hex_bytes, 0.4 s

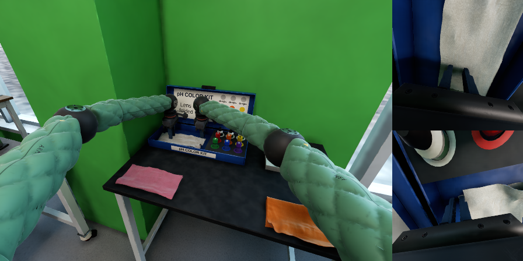R 39 563 915, 5 99 15, -31 15 -94, 10. L -142 565 917, 0 100 0, -32 0 -95, 24. Base. Camera 1387, 0 50 87, 100 0 0

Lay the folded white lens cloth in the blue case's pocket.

86B811802800800800E78800800800800800800C7E800800800
